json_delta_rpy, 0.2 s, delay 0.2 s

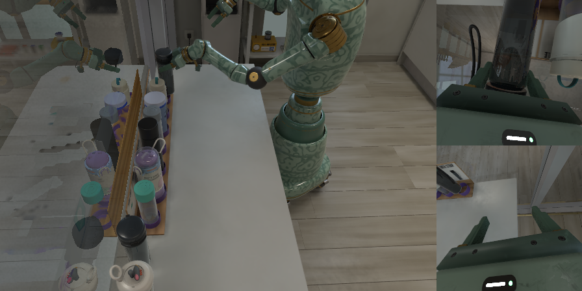R 479 -357 263, 69 13 -71, 17 -99 -1, 92. L 714 -1 215, 82 -23 -51, 28 96 2, 71. Base. Camera 563 1407 1074, -6 -71 -70, -100 6 2

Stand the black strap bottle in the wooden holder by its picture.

{"left": {"position": {"x": 15.5, "y": -0.1, "z": -7.6}, "rotation": {"roll": 0.0, "pitch": 0.3, "yaw": 0.0}, "grip": 0.55}}
